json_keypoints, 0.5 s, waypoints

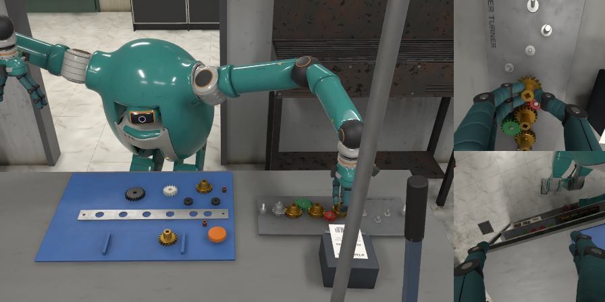R 301 -319 211, 0 0 -100, 0 100 0, 126, tips 0 -75 146, 12 74 147, -12 74 147. L 372 690 53, -3 0 -100, 97 24 -3, 12, tips 0 14 145, 12 -15 146, -12 -13 146. Base. Camera 1402 625 902, -80 -20 -56, -24 97 0
{"right": {"points": [300.4, -319.1, 330.7, 300.8, -392.3, 210.8, 300.9, -246.2, 210.6], "thumb": [0.0, -74.9, 145.6], "index": [11.5, 73.7, 146.7], "middle": [-11.5, 73.7, 146.7]}, "left": {"points": [375.0, 689.9, 172.7, 387.1, 694.1, 52.3, 356.4, 686.6, 53.1], "thumb": [0.0, 14.5, 144.6], "index": [11.5, -15.1, 146.2], "middle": [-11.5, -13.4, 145.7]}, "base": [0.0, 0.0, 0.000]}

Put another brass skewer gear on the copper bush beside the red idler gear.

{"right": {"points": [300.4, -319.1, 330.8, 300.8, -392.2, 210.8, 300.8, -246.1, 210.7], "index": [11.5, 73.6, 146.8], "middle": [-11.5, 73.6, 146.8]}, "left": {"points": [374.5, 688.6, 160.4, 380.5, 692.8, 40.2, 361.1, 688.1, 40.8], "thumb": [0.0, 0.9, 138.7], "index": [11.5, -2.3, 141.3], "middle": [-11.5, -3.7, 141.8]}, "base": [0.0, 0.1, 0.000]}
